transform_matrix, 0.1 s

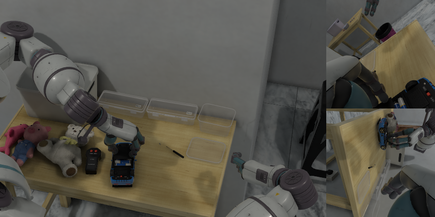R 905 -247 136, 63 59 -50, -69 73 0, 119, tips 21 -14 152, 29 128 154, 6 130 155. L 594 75 81, 11 17 -98, -89 46 -2, 37, tips 19 -26 154, 34 -81 155, 10 -85 155. Camera 66 -1087 1388, 38 65 -66, 86 -50 0
right matrix: -0.366 -0.686 0.629 0.905 -0.345 0.728 0.593 -0.247 -0.864 0.000 -0.503 0.136; gripper: 0.119; thumb: 0.021 -0.014 0.152; index: 0.029 0.128 0.154; middle: 0.006 0.130 0.155
left matrix: -0.448 -0.887 0.111 0.594 -0.871 0.461 0.173 0.075 -0.204 -0.019 -0.979 0.081; gripper: 0.037; thumb: 0.019 -0.026 0.154; index: 0.034 -0.081 0.155; middle: 0.010 -0.085 0.155

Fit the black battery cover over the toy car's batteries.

right matrix: -0.366 -0.686 0.629 0.905 -0.345 0.728 0.593 -0.247 -0.864 0.000 -0.503 0.137; thumb: 0.022 -0.014 0.152; index: 0.029 0.129 0.154; middle: 0.005 0.130 0.155
left matrix: -0.443 -0.889 0.115 0.588 -0.871 0.457 0.178 0.066 -0.210 -0.021 -0.977 0.071; gripper: 0.022; thumb: 0.023 -0.044 0.150; index: 0.033 -0.074 0.153; middle: 0.009 -0.076 0.152
